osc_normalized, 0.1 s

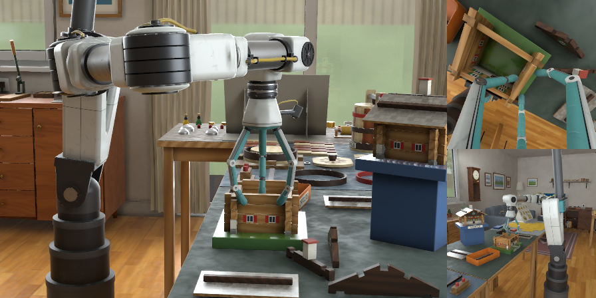R 433 -204 97, 1 2 -100, -1 -100 -2, 52, tips 0 -16 200, 35 20 199, -35 20 200. Base. Camera 432 -1606 425, -5 99 -16, 100 6 1

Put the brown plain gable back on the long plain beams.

[-0.002, 0.002, 0.026, 0.000, 0.000, 0.000, 0.42, 0.000, 0.000, 0.000, 0.000, 0.000, 0.000, 0.000, 0.000, 0.000, 0.000, 0.000, 0.000]
